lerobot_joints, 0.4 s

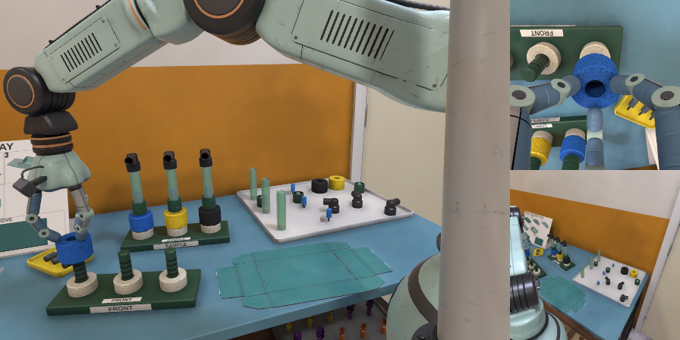R joints -44 57 54 -4 66 15, 478 462 147, 0 0 -100, 87 50 0, 35, tips 0 -25 147, 22 13 147, -22 12 146. Torso joints 307. Base. Camera -154 449 406, 82 -50 -28, -53 -85 -3
{"j1.pos": -43.6, "j2.pos": 56.6, "j3.pos": 53.8, "j4.pos": -4.2, "j5.pos": 65.8, "j6.pos": 15.2, "grip.pos": 24, "thumb_x.pos": 0.0, "thumb_y.pos": -25.4, "thumb_z.pos": 146.6, "index_x.pos": 22.0, "index_y.pos": 12.8, "index_z.pos": 146.9, "middle_x.pos": -21.8, "middle_y.pos": 12.3, "middle_z.pos": 146.3, "t1.pos": 306.8, "forward.pos": 0.0, "left.pos": 0.0, "turn_left.pos": 0.0}

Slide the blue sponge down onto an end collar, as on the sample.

{"j1.pos": -43.5, "j2.pos": 58.6, "j3.pos": 54.2, "j4.pos": -4.3, "j5.pos": 63.3, "j6.pos": 15.2, "grip.pos": 25, "thumb_x.pos": 0.0, "thumb_y.pos": -25.8, "thumb_z.pos": 147.2, "index_x.pos": 22.3, "index_y.pos": 13.1, "index_z.pos": 147.0, "middle_x.pos": -22.5, "middle_y.pos": 12.3, "middle_z.pos": 147.0, "t1.pos": 306.7, "forward.pos": 0.0, "left.pos": -0.1, "turn_left.pos": 0.0}
